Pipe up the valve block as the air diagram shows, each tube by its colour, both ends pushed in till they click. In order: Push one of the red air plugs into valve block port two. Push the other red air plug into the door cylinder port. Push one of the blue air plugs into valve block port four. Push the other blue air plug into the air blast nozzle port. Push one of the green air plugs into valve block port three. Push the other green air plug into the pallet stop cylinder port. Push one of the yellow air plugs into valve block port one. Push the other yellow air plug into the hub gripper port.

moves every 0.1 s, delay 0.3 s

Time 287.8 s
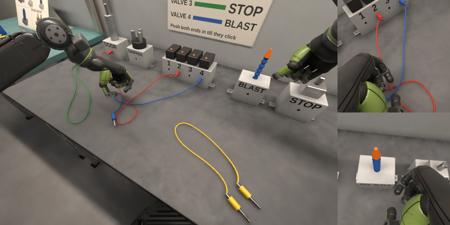C550 R570559331453588505572535560013t517527606i517567608m506543574r490540566l479539559e623544266 L455581337513593466428485432012t517472606i517434608m506457574r490460566l479461560e381554284 E500549

L490512497502517495500
L495510498502514496500
L498506499501511497500
L500501499501506498500
L500500499
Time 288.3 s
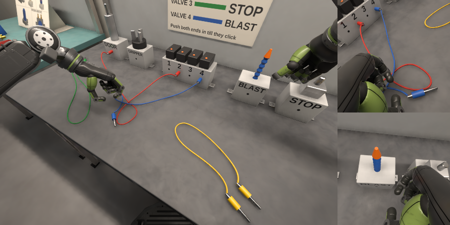C550 R570559331453588505572535560013t517527606i517567608m506543574r490540566l479539559e623544267 L446586335512594468409497458012t517472606i517434608m506457574r490460566l479461560e379559281 E500549

hold
hold
hold
hold
hold
L501499499
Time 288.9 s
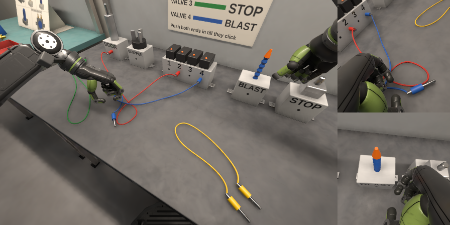C550 R570559331453588505572535560013t517527606i517567608m506543574r490540566l479539559e623544266 L445588335511594468405501467012t517472606i517434608m506457574r490460566l479461560e380561281 E500549

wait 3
L502507488499500500500
L504515478499499500500
L504519477e489503484
L504518482
L504515489
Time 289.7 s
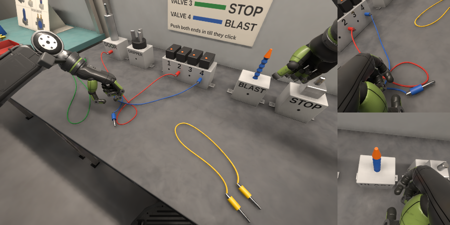C550 R570559331453588505572535560013t517527606i517567608m506543574r490540566l479539559e623544266 L446590331511594467405500467012t517472606i517434608m506457574r490460566l479461560e378562278 E500549

L502512494t500498500i500501500
L501507497t501495499i501505498m500500499r500500499l500500499
L500504498t500497500i500503500m500500501r500500501l501500500
Lt501495498i501506498m500500499r500500499l500500499
Lt501489496i502510495m500500497r500500497l500500497
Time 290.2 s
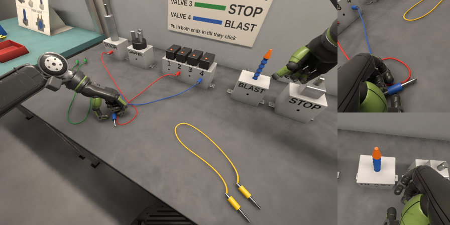C550 R570559331453588505572535560013t517527606i517567608m506543574r490540566l479539559e623545266 L448598325512594468406500467012t517472606i517434608m506457574r490460566l479461560e375564275 E500549

Lt501488495i502511494l501500497
Lt501486494i502513493m500500497r500500497
Lt501491497i502510496m500500497r500500497l501499498
Lt500496499i501507498m500500497l500500498
Lt500494498i501508497m500500497r500500497l500500498
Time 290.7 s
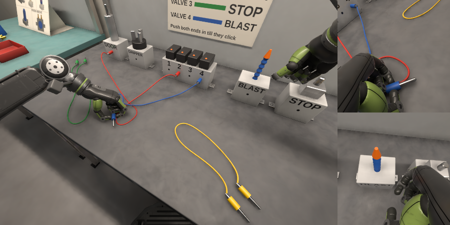C550 R570559331453588505572535560013t517527606i517567608m506543574r490540566l479539559e623545266 L448600325512594468406500467001t518464604i519440606m506457571r490460563l479461557e375564274 E500549

Lt501491496i502511495m500500497r500500497l500500498
Lt501488494i502513493m500500497l500499498
L500499499t502485492i503515491m500500497r500499498l500499498
L500494499t502483491i504517490m500499498
L500486499500499501500t502484492i504516491m500499498r499499499l500499499
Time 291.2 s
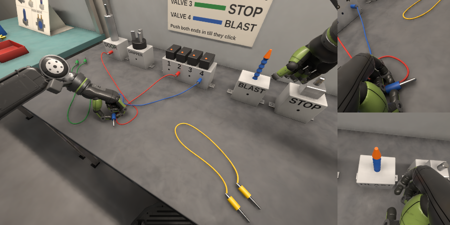C550 R570559331453588505572535560013t517527606i517567608m506543574r490540566l479539559e623545266 L448599325512594468406500467001t518464605i518440607m507456567r491460559l479460554e375564275 E500549

L503472499499495502500t501489495i502513494m500499498r499499498l500499499
L508461499498492504500t501493497i502509496m500499498l500499499
L515460499498488505500m500499499r500499499l500499499
L522465498497485507500r500498499
L528476498496483507500t501491496i502510495m500500501e509481515
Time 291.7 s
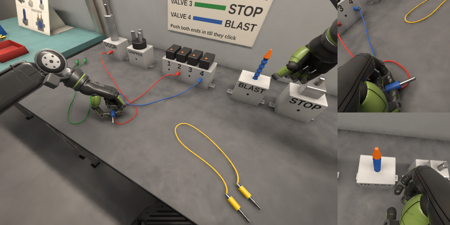C550 R570559331453588505572535560013t517527606i517567608m506543574r490540566l479539559e623545266 L449593325511594467407499464000t518463605i518441607m507455563r490459557l478459552e375562275 E500549

Re500499500 L532488498496483506500t501489495i502512494r500499500e512485518
L532496497495483506500t501490495i502511494
L532498497495483506500t501492496i501509495
L532500498495483506500i500509495
L532499498494483505500
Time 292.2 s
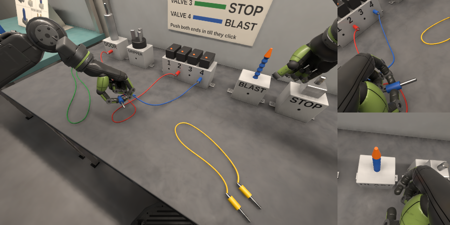C550 R570559331453588505572535560013t517527606i517567608m506543574r490540566l479539559e623544267 L461578325510593464421485441001t518464605i519441608m506455562r490457555l478458551e380553283 E500549

L532499497494482505500
L532499497494483505500t501491496
L533499498494483504500t501492496
L532499498493483503500e527488517
L532499497493483503500e529488516
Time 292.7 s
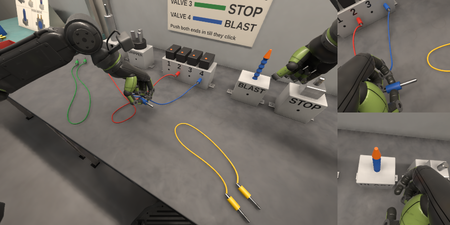C550 R570559331453588505572535560013t517527606i517567608m506543574r490540566l479539559e623544266 L478579323512590458445471422001t518464605i519441608m506455563r490457556l478458551e391549294 E500549

L532498498493483502500e531489515
L532499498493483502500e530490513
L531499498493482502500t501491496
L531499497493483501500t501492496
L531499497492483500500t501491496
